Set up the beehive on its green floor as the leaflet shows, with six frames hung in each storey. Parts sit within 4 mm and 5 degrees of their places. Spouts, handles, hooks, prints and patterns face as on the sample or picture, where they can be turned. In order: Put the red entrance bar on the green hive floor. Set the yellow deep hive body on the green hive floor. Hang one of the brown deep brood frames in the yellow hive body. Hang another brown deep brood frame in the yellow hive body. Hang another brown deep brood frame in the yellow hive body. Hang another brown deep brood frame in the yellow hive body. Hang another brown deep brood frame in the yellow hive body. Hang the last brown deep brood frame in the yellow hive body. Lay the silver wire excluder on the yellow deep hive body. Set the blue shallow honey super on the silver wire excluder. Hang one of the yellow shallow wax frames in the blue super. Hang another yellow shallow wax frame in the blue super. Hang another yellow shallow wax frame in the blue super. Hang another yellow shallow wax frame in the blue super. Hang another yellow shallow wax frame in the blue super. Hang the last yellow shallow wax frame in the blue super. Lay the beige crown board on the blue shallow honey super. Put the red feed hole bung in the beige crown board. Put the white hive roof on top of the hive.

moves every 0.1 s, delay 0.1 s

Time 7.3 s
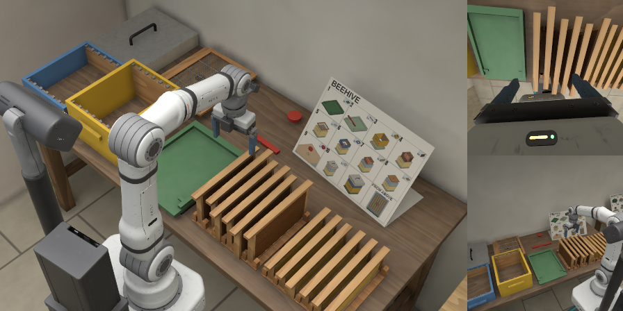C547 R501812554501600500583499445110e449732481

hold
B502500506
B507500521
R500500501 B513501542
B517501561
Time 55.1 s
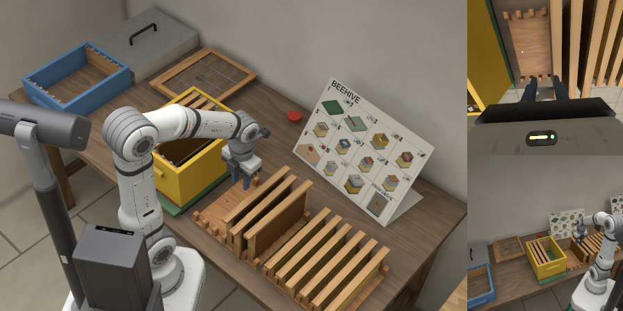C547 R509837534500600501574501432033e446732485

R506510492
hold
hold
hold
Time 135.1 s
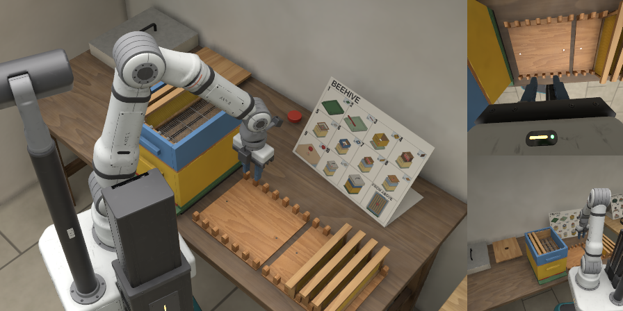C547 R517826532499600500574501433032e454704511

R535526460
R535526459
R535526459
R535526459
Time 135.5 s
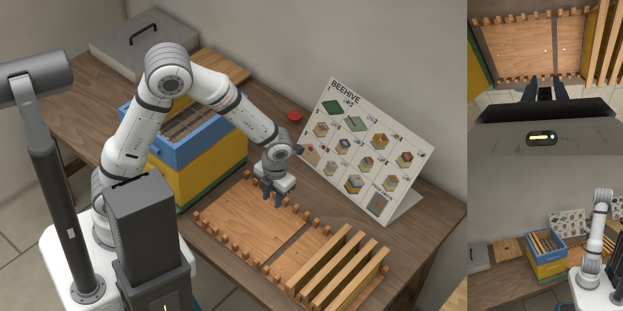C547 R531836515499600500574501433032e469709507

R535526460
R535526460
R535526460
R533525462
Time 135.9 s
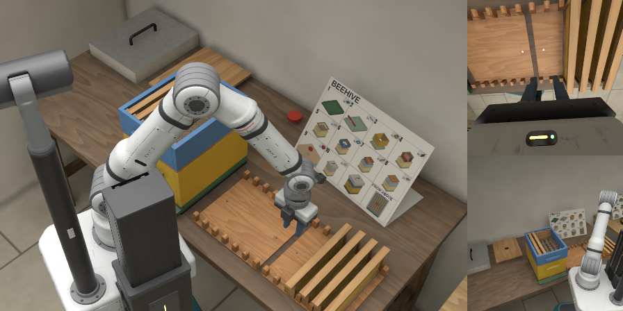C547 R546847499499600500574501433032e485719500

R530523465
R521522475
R512519486
R505512496
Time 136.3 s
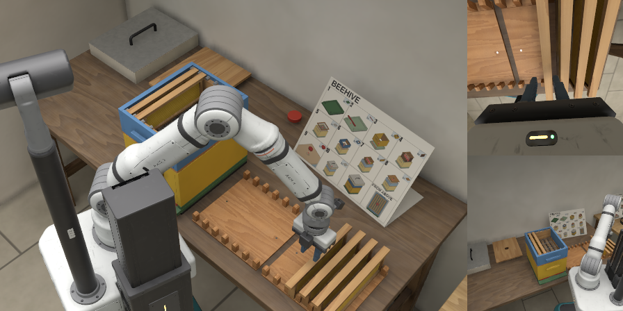C547 R555856488499600500574500433032e494727495

hold
hold
hold
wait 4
R504504506
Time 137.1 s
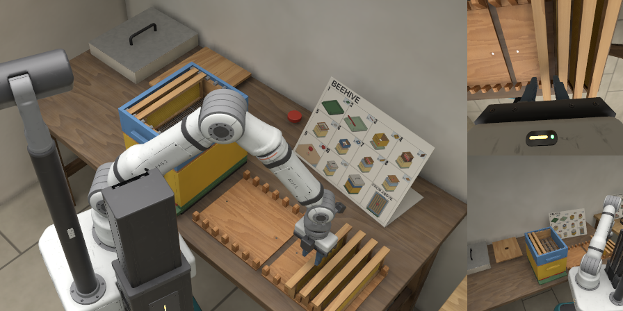C547 R555857488500600500574500433032e495728494

R510509511
R516515518
R517518520
R513518515
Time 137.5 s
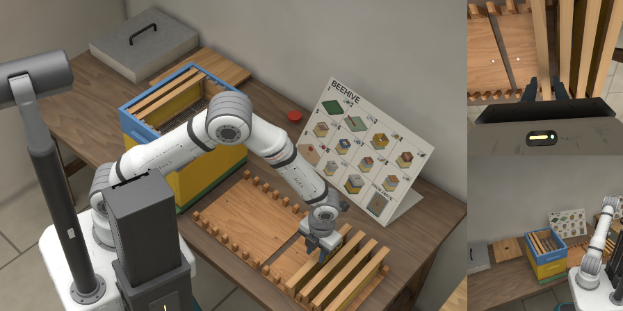C547 R561862494500600500574500433032e500733498

R507516508
R503510502
R501503501
hold
